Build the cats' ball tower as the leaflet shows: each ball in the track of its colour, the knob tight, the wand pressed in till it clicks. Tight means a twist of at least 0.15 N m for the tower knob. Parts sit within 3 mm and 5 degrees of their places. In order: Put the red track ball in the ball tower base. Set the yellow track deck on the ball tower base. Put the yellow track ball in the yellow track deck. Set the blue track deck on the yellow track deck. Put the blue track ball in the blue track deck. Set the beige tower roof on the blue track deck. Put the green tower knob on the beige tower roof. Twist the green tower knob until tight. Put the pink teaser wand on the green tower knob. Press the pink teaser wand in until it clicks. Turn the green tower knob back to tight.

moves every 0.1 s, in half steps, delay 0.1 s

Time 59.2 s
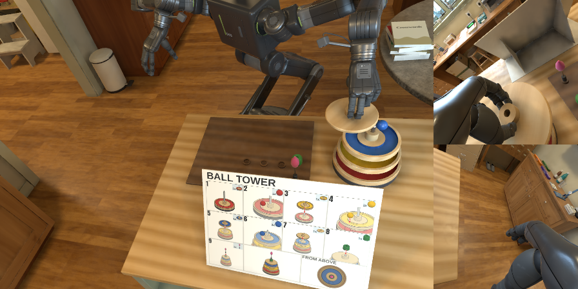C547 R419655507500600500425500434096t515488623i521606624m504606625r487607622l472604602e396624589 L572662417499600500513500599026t514474624i523432625m505433625r490457556l478458551e602627513

L555510477498484500500
L531508485
L513502494498496498500
hold
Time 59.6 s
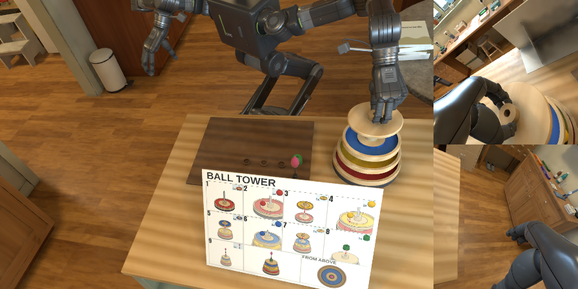C547 R419655507500600500425500434096t515488623i521606624m504606625r487607622l472604602e396624589 L582664412499600500504500600026t514474624i523432625m505433625r490457556l478458551e602629512

hold
L497496504500500500500
hold
hold
L498498502502500500500
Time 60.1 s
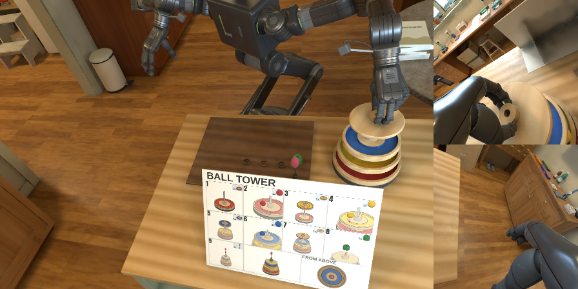C547 R419655507500600500425500434096t515488623i521606624m504606625r487607622l472604602e396624589 L582664412500600500503500600026t514474624i523432625m505433625r490457556l478458551e602628512

L498500502504500501500
L497500504506500501500
L499504504
L499508504
